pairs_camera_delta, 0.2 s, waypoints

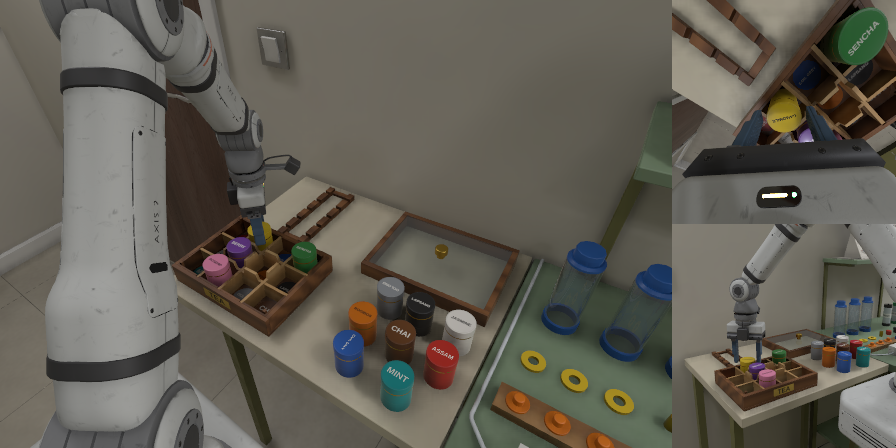R -161 9 883, 4 78 62, 17 61 -77, 62. Base. Camera 627, -5 -78 -63

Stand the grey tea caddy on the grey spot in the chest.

position x=+4 y=-8 z=-10 rotation rx=+0.3 ry=-0.2 rz=+0.2 | base forward=+0 left=+0 turn_left=-0.1
